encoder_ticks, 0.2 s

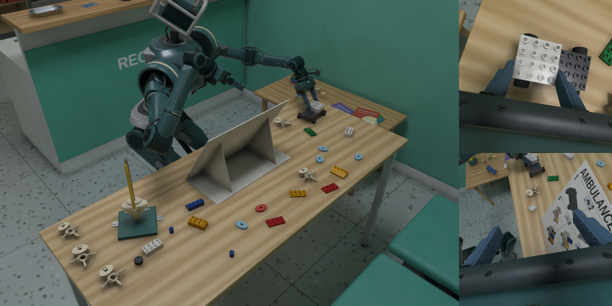R joints 59 64 -8 133 -70 88 12, 338 -190 340, 43 64 -64, 83 -56 -1, 110. L joints 55 44 -49 85 -120 69 9, 618 262 56, 50 -20 -84, -37 -93 1, 62. Torso joints 246. Base. Camera 743 -1488 1006, -24 77 -59, 95 30 0
2719,2779,1961,3561,1249,3049,2186,110,2678,2550,1486,3016,682,2836,2145,62,246,0,0,2048

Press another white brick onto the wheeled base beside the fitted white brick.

2724,2775,1952,3556,1245,3050,2186,110,2673,2530,1467,2985,664,2831,2139,52,245,0,0,2048
